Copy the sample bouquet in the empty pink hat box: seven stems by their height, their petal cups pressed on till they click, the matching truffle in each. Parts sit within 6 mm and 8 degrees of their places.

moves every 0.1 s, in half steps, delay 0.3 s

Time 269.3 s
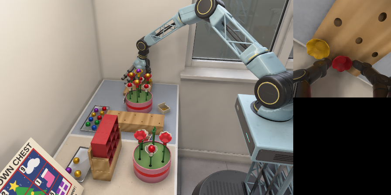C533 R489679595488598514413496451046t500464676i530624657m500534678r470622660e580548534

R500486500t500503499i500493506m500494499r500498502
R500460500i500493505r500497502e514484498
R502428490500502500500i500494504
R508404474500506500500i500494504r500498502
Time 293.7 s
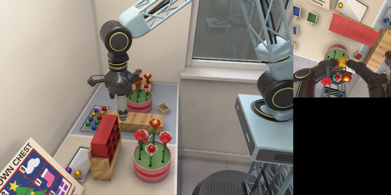C533 R483614408500600503480497598022t500475676i530605670m500521678r470606670e578496442

R512524496
hold
hold
R500524500
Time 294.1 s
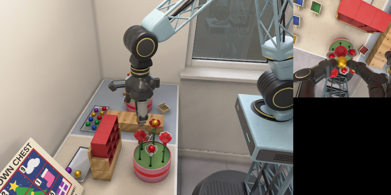C533 R496618405498600503481496598022t500475676i530605671m500521678r470605671e591490439

R500548500500500498500i500502499m500496499r500502499
R502560500t500503499i500504498r500504498
R500556502i500505497m500497499r500506497
R502546500t500502499i500505497r500506497
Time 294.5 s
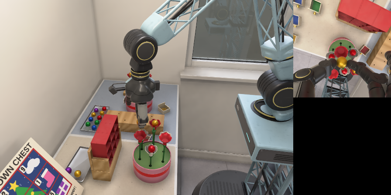C533 R497621404499600503480497598022t500475676i530605670m500521678r470605671e589490439

R500534500i500503498m500497499r500503498
R502518500t500501500i500499501m500499500r500498501
Rt500499500i500497502m500500499r500496502
Rm500501500
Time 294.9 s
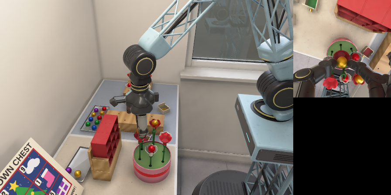C533 R496632404500600503480497598023t500476676i530611667m500522678r470612667e583493439

R500498500t500499500
Rt500499500m500501500
Rt500499500m500501500
Ri500504497r500505497
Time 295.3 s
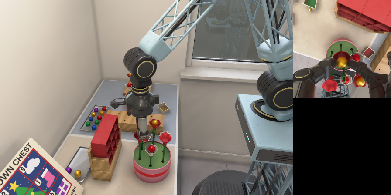C533 R497633405500600503480497598025t500474676i530609669m500523678r470608669e582494439

Ri500510493m500501500r500510493
Ri500512491r500512491
Ri500510492r500510492
Ri500507495r500507494
